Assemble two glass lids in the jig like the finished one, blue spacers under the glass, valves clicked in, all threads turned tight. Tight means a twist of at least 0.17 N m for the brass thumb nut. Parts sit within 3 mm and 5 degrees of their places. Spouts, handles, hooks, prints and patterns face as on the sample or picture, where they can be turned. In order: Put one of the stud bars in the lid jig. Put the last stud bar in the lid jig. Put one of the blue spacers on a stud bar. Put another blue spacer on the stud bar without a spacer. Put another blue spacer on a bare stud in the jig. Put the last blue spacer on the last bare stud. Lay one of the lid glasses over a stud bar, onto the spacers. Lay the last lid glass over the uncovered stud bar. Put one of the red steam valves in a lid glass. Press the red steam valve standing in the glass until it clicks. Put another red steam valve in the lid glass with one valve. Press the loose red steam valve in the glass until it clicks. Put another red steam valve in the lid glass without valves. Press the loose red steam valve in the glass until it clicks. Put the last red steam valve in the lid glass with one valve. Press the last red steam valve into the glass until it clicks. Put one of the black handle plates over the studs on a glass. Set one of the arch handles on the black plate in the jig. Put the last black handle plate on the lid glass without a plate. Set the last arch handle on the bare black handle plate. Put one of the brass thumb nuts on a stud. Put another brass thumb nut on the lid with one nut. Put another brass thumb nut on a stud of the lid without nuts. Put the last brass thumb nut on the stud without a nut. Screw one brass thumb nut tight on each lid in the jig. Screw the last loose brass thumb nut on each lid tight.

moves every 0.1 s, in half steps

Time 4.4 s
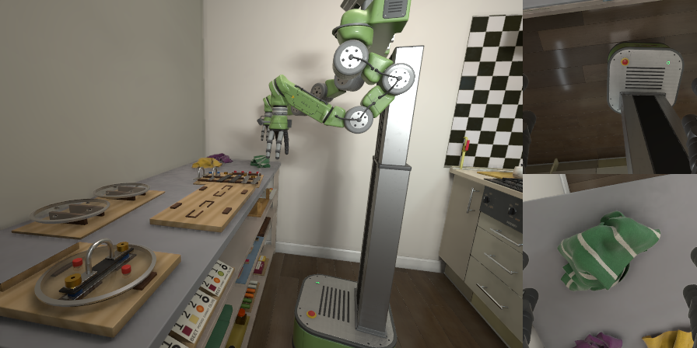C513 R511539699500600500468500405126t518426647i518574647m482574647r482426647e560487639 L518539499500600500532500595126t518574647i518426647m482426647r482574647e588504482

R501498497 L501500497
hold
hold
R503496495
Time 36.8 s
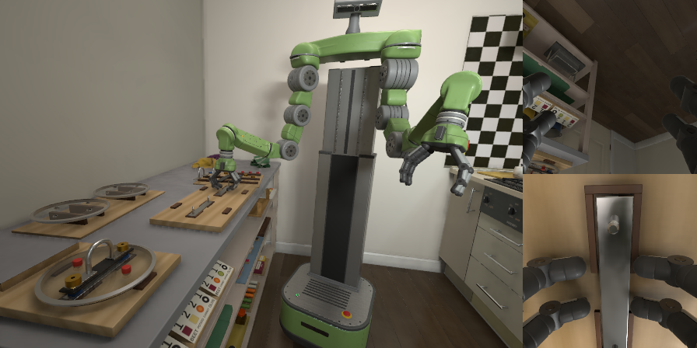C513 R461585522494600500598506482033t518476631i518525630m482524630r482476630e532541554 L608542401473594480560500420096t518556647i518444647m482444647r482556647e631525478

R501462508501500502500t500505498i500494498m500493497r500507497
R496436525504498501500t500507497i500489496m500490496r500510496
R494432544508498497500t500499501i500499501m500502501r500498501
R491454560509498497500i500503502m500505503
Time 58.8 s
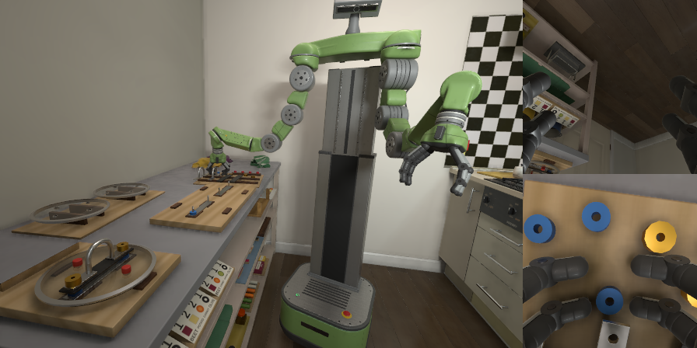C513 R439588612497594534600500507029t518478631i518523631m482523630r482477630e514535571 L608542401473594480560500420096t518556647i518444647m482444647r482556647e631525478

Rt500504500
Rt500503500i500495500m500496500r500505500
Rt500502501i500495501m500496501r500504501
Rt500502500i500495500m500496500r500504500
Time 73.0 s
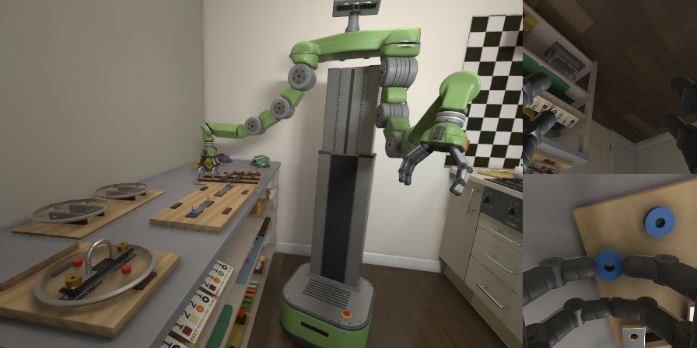C513 R423583616499600500596500470016t518484631i518516631m482506630r482494630e494515585 L608542401473594479560500420096t518556647i518444647m482444647r482556647e631525478

R514430440500502500500i500495498
R517434425
R519442413499502498500
R517452408499504498500
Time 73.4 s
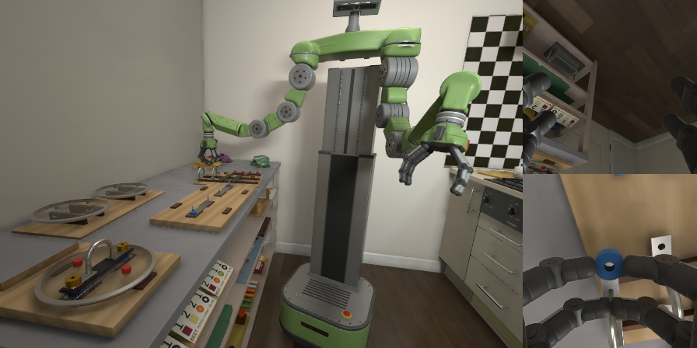C513 R426570601499600501595501469016t518484631i518516631m482506630r482494630e500518578 L608542401473594480560500420096t518556647i518444647m482444647r482556647e631525478

R520470403
R520486398497502499500
R522496396497502499500
R521500394499504498500
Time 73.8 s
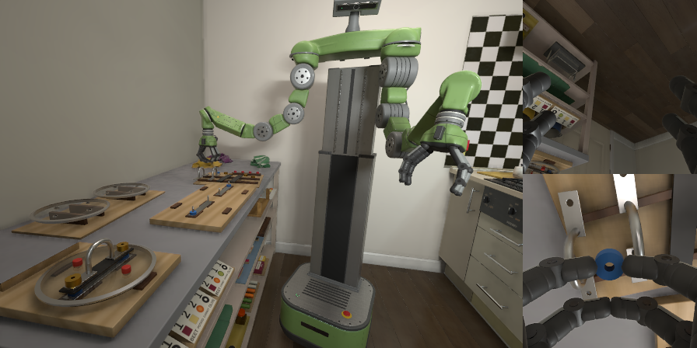C513 R430566580499600500594501467016t518484631i518516631m482506630r482494630e505521569 L608542401473594479560500420096t518556647i518444647m482444647r482556647e631525478

R522504396499504498500
R522506396
R522506397498502501500
R520504398498504501500
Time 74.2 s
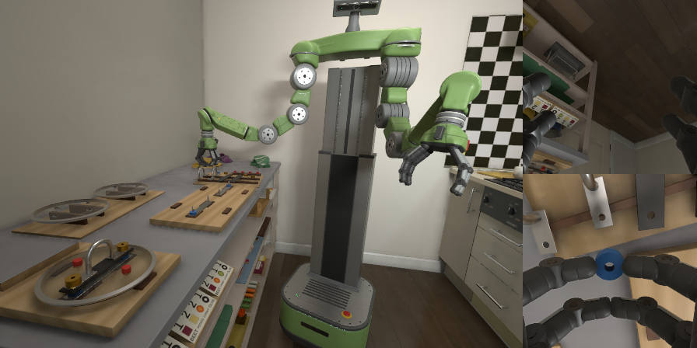C513 R434567557499600501594501465016t518484631i518516631m482506630r482494630e509524560 L608542401473594480560500420096t518556647i518444647m482444647r482556647e631525478

R520506398
R520504398499504498500
R520504398
R520504398498504501500
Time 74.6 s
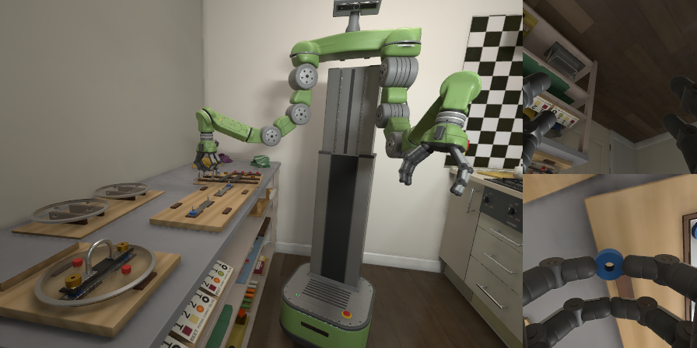C513 R439568536500600501593501462016t518484631i518516631m482506630r482494630e511525553 L608542401473594480560500420096t518556647i518444647m482444647r482556647e631525478

R522506396
R522504397498502501500
R520504398498502501500
R520504398497504499500
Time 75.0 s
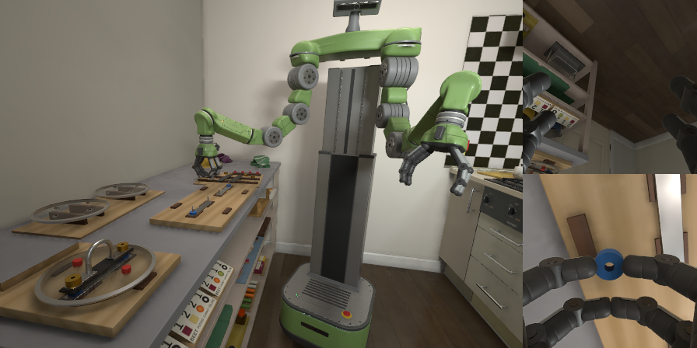C513 R443570513499600501592501460016t518484631i518516631m482506630r482494630e511525545 L608542401473594480560500420096t518556647i518444647m482444647r482556647e631525478

R520504398
R520504398498504501500
R520504398
R520504398498502501500
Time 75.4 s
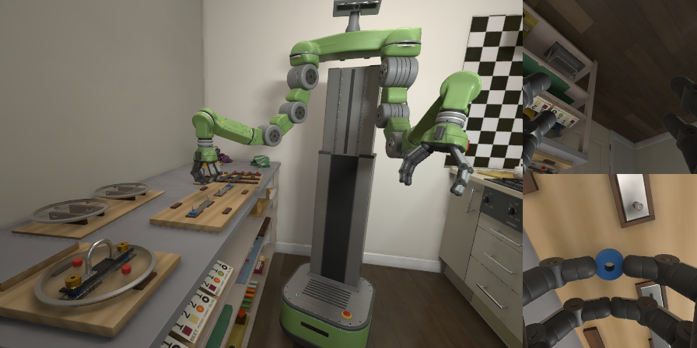C513 R447571491500600501591501458016t518484631i518516631m482506630r482494630e509523535 L608542401473594480560500420096t518556647i518444647m482444647r482556647e631525478

R521504404498502501500
R519508418498504501500
R512516443
R507520466
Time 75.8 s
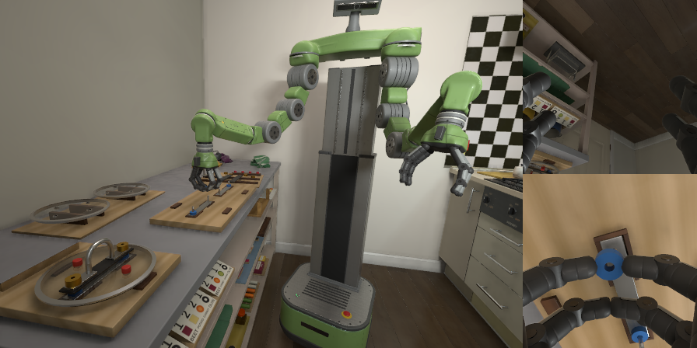C513 R451573473500600501590501456016t518484631i518516631m482506630r482494630e507519525 L608542401473594480560500420096t518556647i518444647m482444647r482556647e631525478

R504514486
hold
hold
hold
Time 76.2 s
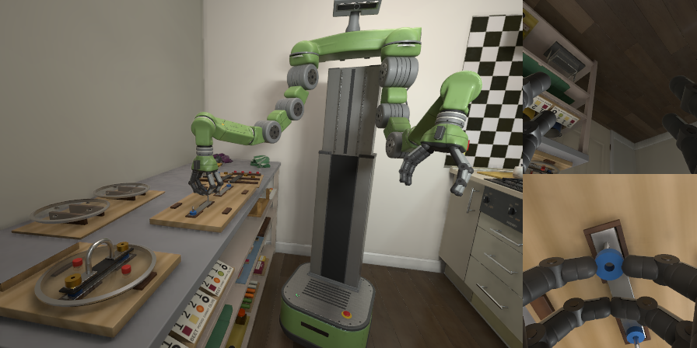C513 R451575471500600500590500456016t518484631i518516631m482506630r482494630e507519524 L608542401473594480560500420096t518556647i518444647m482444647r482556647e631525479

R499504504
R497512505497500499500
R497512503
R499510503
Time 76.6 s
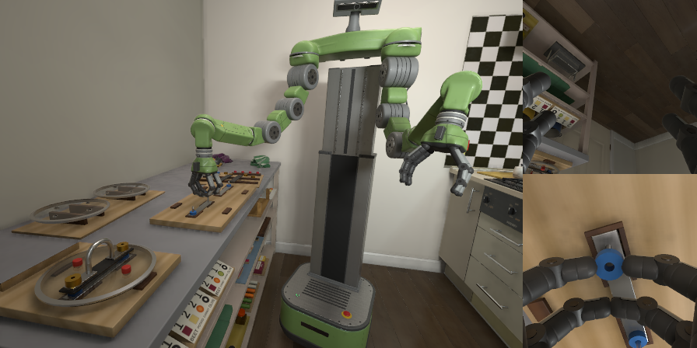C513 R451577472500600499590499456016t518484631i518516631m482506630r482494630e507519525 L608542401473594480560500420096t518556647i518444647m482444647r482556647e631525478

R501508502
R501506504
R501504502
R501504502
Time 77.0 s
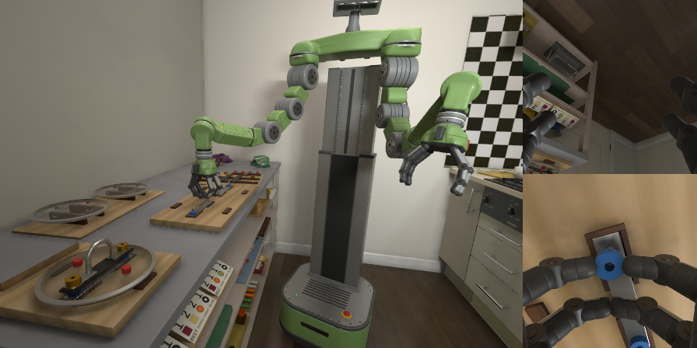C513 R450579472500600499590499456016t518484631i518516631m482506630r482494630e507519525 L608542401473594480560500420096t518556647i518444647m482444647r482556647e631525478

hold
hold
hold
R503504501
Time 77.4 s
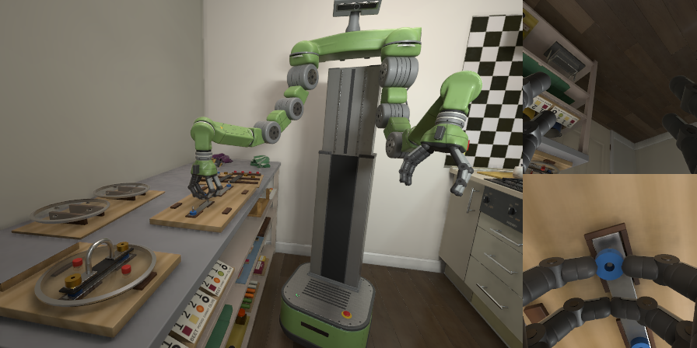C513 R450580472500600499590499456016t518484631i518516631m482506630r482494630e507519525 L608542401473594480560500420096t518556647i518444647m482444647r482556647e631525478

R503512501
R501516502
R501514504
R501514502
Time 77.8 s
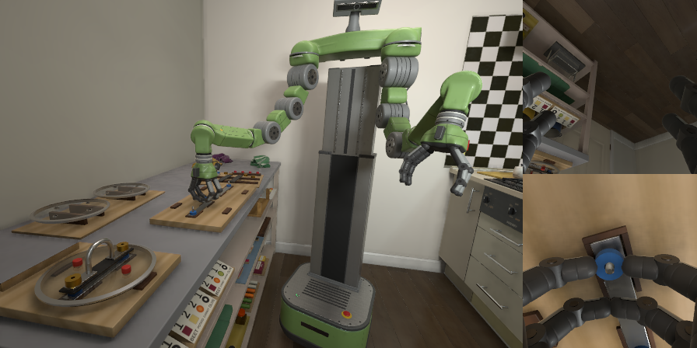C513 R450582472500600499590499456016t518484631i518516631m482506630r482494630e507519525 L608542401473594480560500420096t518556647i518444647m482444647r482556647e631525478

R503514501t500502499i500496498r500503498
Rt500501500i500499500m500499500r500501500
Rt500499500i500501500m500501500r500499500
R501498502t500499500r500499500
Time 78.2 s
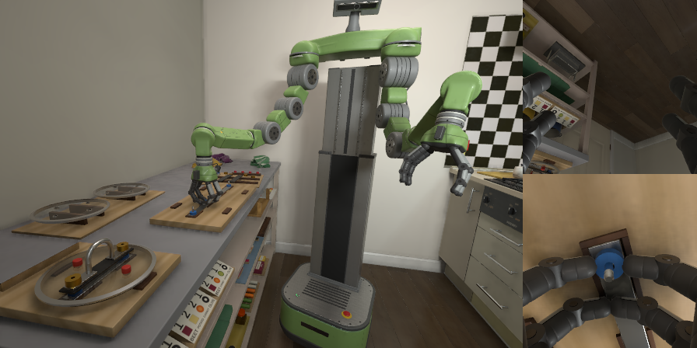C513 R450585471500600499590499456018t518483631i518517631m482507631r482493631e507520525 L608542401473594480560500420096t518556647i518444647m482444647r482556647e631525478

Rt500498500i500502500m500502500r500498500
Rt500497500i500502500m500503500r500497500
Rt500495500i500506500m500507500r500493500
Rt500493500i500508500m500514500r500486500
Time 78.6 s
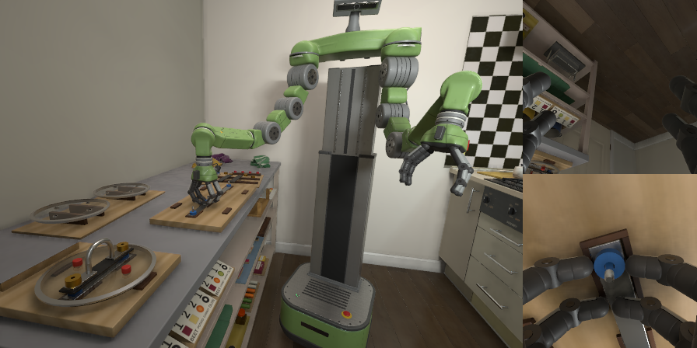C513 R450585472500600499590499456024t518480631i518520631m482510630r482490631e507520525 L608542401473594480560500420096t518556647i518444647m482444647r482556647e631525478

Rt500497500i500505500
Ri500501500r500491500
Ri500498500m500504500
hold
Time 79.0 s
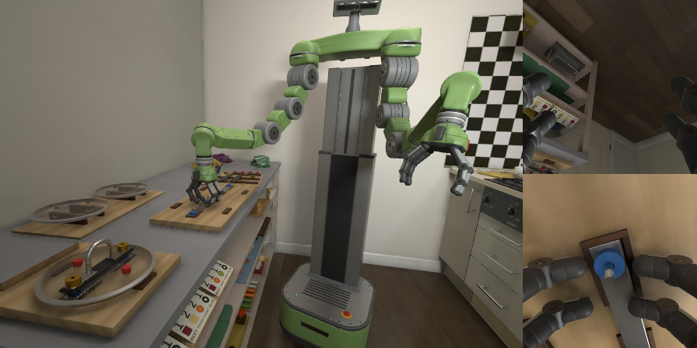C513 R450585472500600499590499456031t518477631i518524631m482522631r482478631e507520525 L608542401473594480560500420096t518556647i518444647m482444647r482556647e631525478

hold
hold
R501482502
R501462504
R501442515
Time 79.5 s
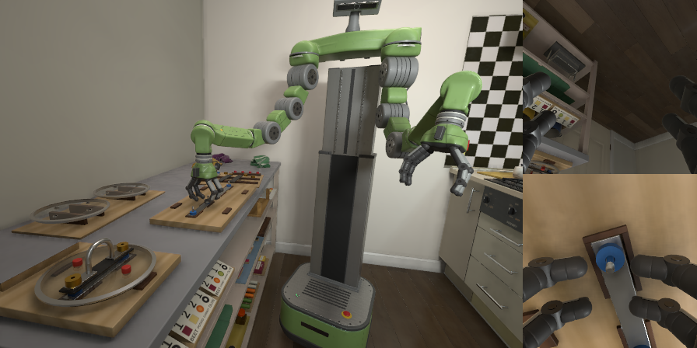C513 R450581472500600499590499456030t518477631i518523631m482523631r482477631e507519525 L608542401473594480560500420096t518556647i518444647m482444647r482556647e631525478

R498434532500502500500
R494448563500504500500
R491474592502506499500
R488490609502506499500
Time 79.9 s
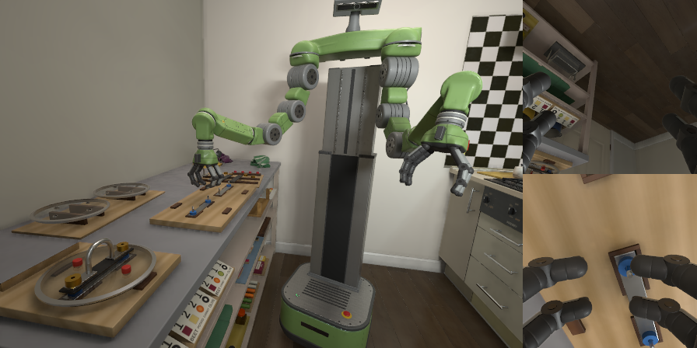C513 R449571483499600499589500454030t518477631i518523631m482523631r482477631e509522532 L608542401473594480560500420096t518556647i518444647m482444647r482556647e631525478

R489494611502506499500
R488494609502508499500
R488494609502508499500
R488494609502506499500
